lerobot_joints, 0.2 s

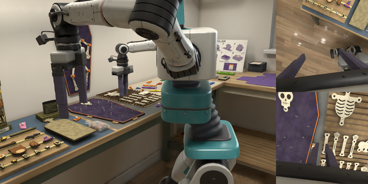R joints 78 77 -81 110 86 -87 65, 403 -392 59, 1 0 -100, -52 -85 -1, 23. L joints -13 117 27 114 119 -90 34, 360 362 237, 0 0 -100, 0 -100 0, 128. Torso joints 322. Base. Camera 31 1057 478, 19 -95 -27, -98 -18 -4
{"right_j1.pos": 77.7, "right_j2.pos": 77.1, "right_j3.pos": -81.3, "right_j4.pos": 110.3, "right_j5.pos": 85.9, "right_j6.pos": -87.2, "right_j7.pos": 64.6, "right_grip.pos": 18, "left_j1.pos": -13.1, "left_j2.pos": 116.7, "left_j3.pos": 27.2, "left_j4.pos": 114.1, "left_j5.pos": 118.8, "left_j6.pos": -90.0, "left_j7.pos": 33.7, "left_grip.pos": 100, "t1.pos": 322.0, "forward.pos": 0.0, "left.pos": 0.0, "turn_left.pos": 0.0}

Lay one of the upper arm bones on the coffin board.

{"right_j1.pos": 75.0, "right_j2.pos": 88.6, "right_j3.pos": -81.0, "right_j4.pos": 120.7, "right_j5.pos": 86.9, "right_j6.pos": -85.1, "right_j7.pos": 63.4, "right_grip.pos": 18, "left_j1.pos": -13.0, "left_j2.pos": 116.7, "left_j3.pos": 27.2, "left_j4.pos": 114.2, "left_j5.pos": 118.7, "left_j6.pos": -90.0, "left_j7.pos": 33.7, "left_grip.pos": 100, "t1.pos": 322.0, "forward.pos": 0.1, "left.pos": 0.0, "turn_left.pos": 0.0}
